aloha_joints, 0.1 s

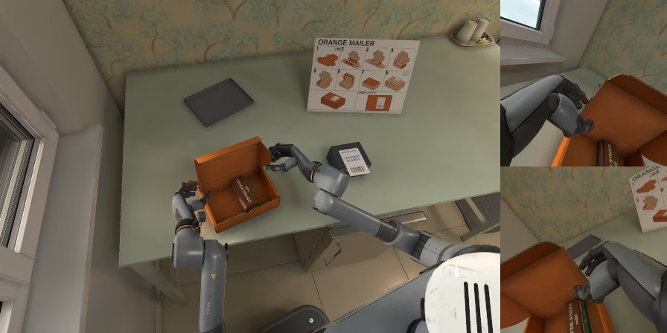R joints 14 27 -34 119 -2 -51 108, 602 -35 1167, 43 78 -45, 87 -49 -1, 33, tips 17 23 124, 26 75 124, 6 71 124, -15 71 121. L joints -2 31 -9 126 20 -46 87, 594 210 1165, 51 -74 -44, -83 -56 -1, 32, tips 17 -23 123, 26 -72 124, 6 -71 125, -15 -71 121. Torso joints 811. Base. Camera 155 260 1938, 49 -24 -84, -42 -91 2
[-0.036, 0.548, -0.152, 2.198, 0.349, -0.797, 1.515, 0.33, 0.017, -0.023, 0.123, 0.026, -0.072, 0.124, 0.006, -0.071, 0.125, -0.015, -0.071, 0.121, 0.245, 0.468, -0.590, 2.083, -0.034, -0.899, 1.887, 0.35, 0.017, 0.023, 0.124, 0.026, 0.075, 0.124, 0.006, 0.071, 0.124, -0.015, 0.071, 0.121, 0.811, 0.000, 0.000, 0.000]

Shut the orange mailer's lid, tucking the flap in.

[-0.015, 0.788, -0.089, 2.126, 0.815, -0.651, 1.318, 0.39, 0.017, -0.019, 0.123, 0.026, -0.074, 0.124, 0.006, -0.074, 0.125, -0.015, -0.074, 0.121, 0.274, 0.661, -0.537, 2.079, 0.305, -0.715, 1.755, 0.41, 0.017, 0.019, 0.123, 0.026, 0.076, 0.124, 0.006, 0.074, 0.124, -0.015, 0.075, 0.121, 0.811, 0.000, 0.000, 0.000]
